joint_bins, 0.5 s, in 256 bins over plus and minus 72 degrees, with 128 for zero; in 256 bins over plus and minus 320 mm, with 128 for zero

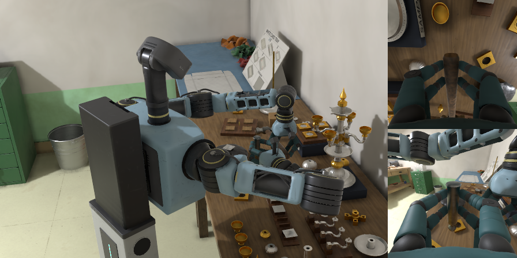R joints 102 71 -130 130 -140 -27 -61, 401 -53 184, 26 97 -2, 97 -26 2, 14, tips 19 -14 131, 19 17 130, -19 16 130, -19 -15 130. L joints 83 -6 -73 52 70 -101 26, 542 -44 110, 2 4 -100, -87 49 0, 19, tips 18 15 129, 19 -19 130, -19 -19 131, -19 16 131. Torso joints 588. Base. Camera -581 -1061 967, 52 73 -45, 79 -61 -6

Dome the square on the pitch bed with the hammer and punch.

128 128 128 128 128 128 128 0 128 128 128 128 128 128 128 128 128 128 128 128 128 128 128 128 128 128 128 9 128 128 128 128 128 128 128 128 128 128 128 128 128 107 159 128
